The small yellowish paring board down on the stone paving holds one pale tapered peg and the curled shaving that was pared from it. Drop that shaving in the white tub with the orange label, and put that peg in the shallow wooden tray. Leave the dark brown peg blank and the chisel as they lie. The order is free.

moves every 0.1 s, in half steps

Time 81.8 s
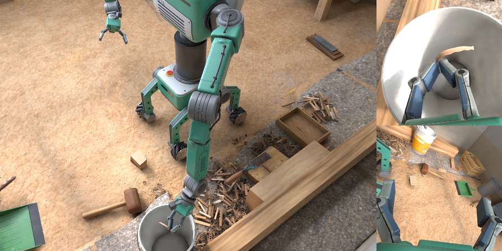C551 R396771610510531405408467480116e384679699 L479826376455567441421500561003e510711440

hold
L500496500
hold
L500496500500500500536
L500494502
L500492502500500500540
L502492500500500500540
L502488500500500502540
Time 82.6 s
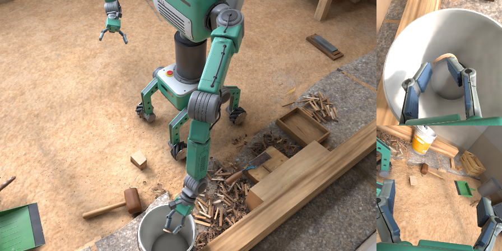C551 R396771610510531405408467480116e384679699 L479825376455567441421500561042e510710440

L502472500500500502531
L502452502
L510432514
L522422528
L534430542
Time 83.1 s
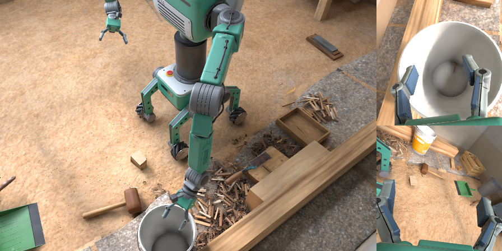C551 R396771610510531405408467480116e384679699 L481812379454567441421499561073e512695436

L542448552
L540466550
L534476540
L518486522
L506494508
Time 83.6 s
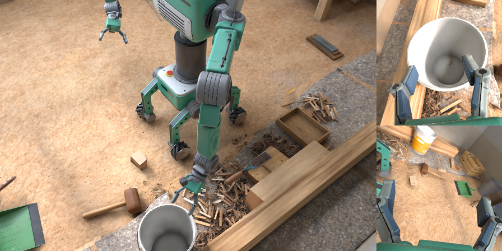C551 R396771610510531405408467480116e384679699 L489803390454567441421499561072e516683435

hold
hold
hold
hold
hold
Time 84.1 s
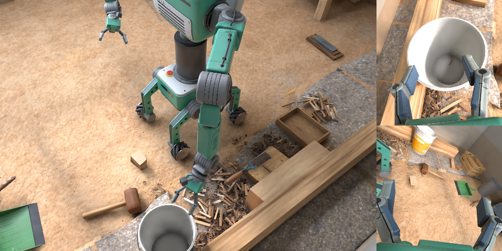C551 R396771610510531405408467480116e384679699 L489804390454567441421499561073e516684435

hold
hold
hold
hold
hold
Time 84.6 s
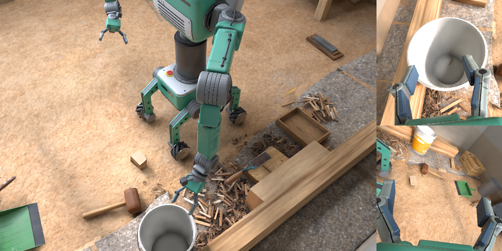C551 R396771610510531405408467480116e384679699 L489804390454567441421499561073e516684435

done
